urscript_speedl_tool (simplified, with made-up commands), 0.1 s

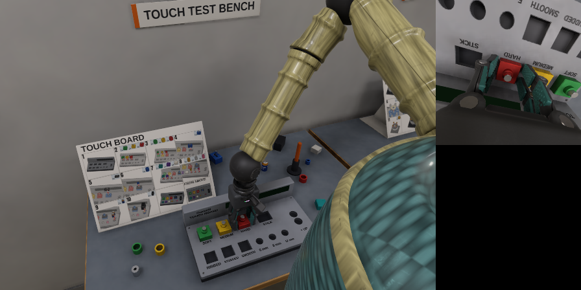R 69 742 571, 0 100 1, -95 1 -32, 50. Base. Camera 799, -1 61 79, 100 1 0

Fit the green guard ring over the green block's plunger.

speedl(in_tool([-0.002, -0.002, -0.139, 0.00, 0.00, 0.00]), a=5)
rq_move(141)
set_base([0.000, 0.000, 0.00])
